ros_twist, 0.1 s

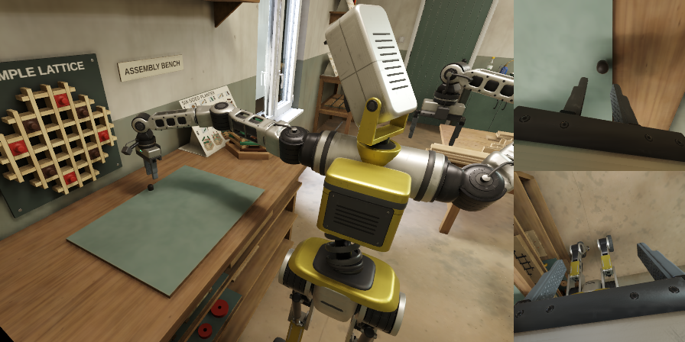R 377 -142 295, 0 0 -100, 0 -100 0, 110. L -27 765 81, 0 0 -100, 27 96 0, 36. Base. Camera -659 -21 632, 77 40 -49, 47 -88 3

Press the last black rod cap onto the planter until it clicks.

right_twist: {linear: {x: 0.000, y: 0.000, z: 0.000}, angular: {x: 0.00, y: 0.00, z: 0.00}}
right_gripper: {position: 0.110}
left_twist: {linear: {x: -0.019, y: 0.003, z: 0.001}, angular: {x: 0.00, y: 0.00, z: 0.00}}
left_gripper: {position: 0.036}
cmd_vel: {linear: {x: 0.000, y: 0.000}, angular: {z: 0.00}}
